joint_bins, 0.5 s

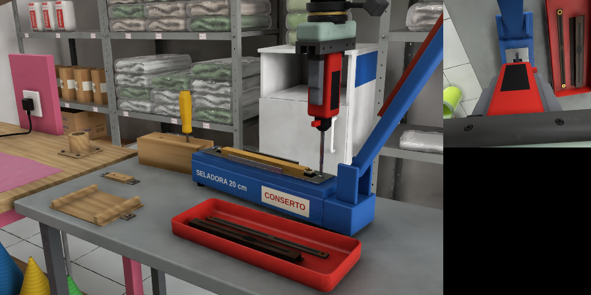R joints 59 62 35 43 -31 81 -102, 517 -519 1031, 0 0 -100, -91 41 0, 42. Torso joints 576. Base. Camera -240 -616 1169, 89 34 -29, 35 -94 -3

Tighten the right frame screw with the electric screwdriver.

128 128 128 128 128 128 128 74 128 128 128 128
